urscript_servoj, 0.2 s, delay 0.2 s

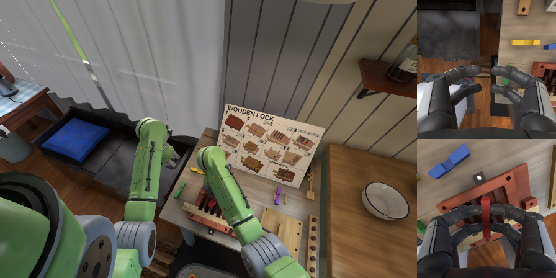R joints -39 11 20 69 122 140 -78, 419 57 887, -7 -14 -99, -47 -87 16, 10, tips 18 -13 130, 18 12 130, -18 13 130, -18 -13 130. L joints 14 -24 67 64 41 -120 110, 487 299 959, 16 4 -99, -11 -99 -6, 15, tips 18 15 131, 18 -16 130, -18 -16 131, -18 16 131. Torso joints 819. Base. Camera 107 20 1660, 61 15 -78, 24 -97 0
servoj([-0.6830, 0.1987, 0.3483, 1.2083, 2.1333, 2.4407, -1.3532]) # right
rq_move(236) # right
set_thumb([0.018, -0.013, 0.130]) # right
set_index([0.018, 0.012, 0.130]) # right
set_middle([-0.018, 0.013, 0.130]) # right
set_ring([-0.018, -0.013, 0.130]) # right
servoj([0.2397, -0.4176, 1.1620, 1.1255, 0.7116, -2.0983, 1.9281]) # left
rq_move(225) # left
set_thumb([0.018, 0.015, 0.131]) # left
set_index([0.018, -0.016, 0.130]) # left
set_middle([-0.018, -0.016, 0.131]) # left
set_ring([-0.018, 0.016, 0.131]) # left
set_torso([0.819])
set_base([0.000, 0.000, 0.0000])

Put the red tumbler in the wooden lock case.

servoj([-0.7793, 0.2308, 0.3313, 1.1431, 2.1634, 2.3346, -1.5484]) # right
rq_move(255) # right
set_thumb([0.018, -0.009, 0.127]) # right
set_index([0.018, 0.003, 0.125]) # right
set_middle([-0.018, 0.004, 0.125]) # right
set_ring([-0.018, -0.003, 0.125]) # right
set_base([0.000, 0.000, 0.0001])
